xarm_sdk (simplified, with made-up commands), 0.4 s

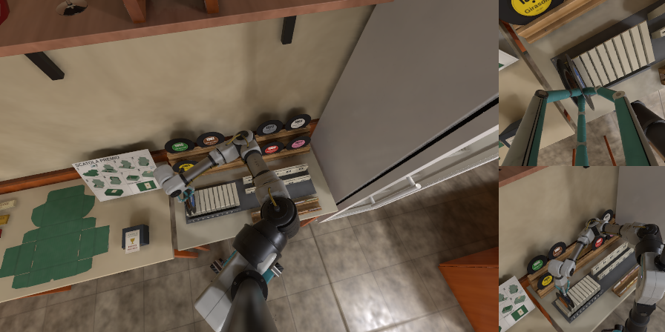R 490 -75 198, -4 -4 -100, -100 3 4, 0, tips 0 -5 198, 5 4 200, -4 2 199. Base. Head -49 64. Camera 17 -53 1269, 28 -32 -90, -75 -66 0
arm.set_servo_cartesian([490.2, -75.4, 197.8, 177.9, -2.5, -91.8])
arm.set_gripper_position(0)
arm.move_thumb(0.0, -4.7, 198.0)
arm.move_index(5.3, 4.0, 199.5)
arm.move_middle(-4.4, 1.7, 198.8)
base.move(0.0, 0.0, 0.0)
head.move(-48.7, 64.2)

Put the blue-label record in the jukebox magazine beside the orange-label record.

arm.set_servo_cartesian([489.8, -75.6, 174.3, 178.1, -2.5, -91.9])
arm.set_gripper_position(119)
arm.move_thumb(0.0, 12.2, 191.0)
arm.move_index(-19.4, -12.0, 186.6)
arm.move_middle(17.8, -10.0, 187.5)
base.move(0.1, 0.1, 0.0)
head.move(-48.6, 64.2)
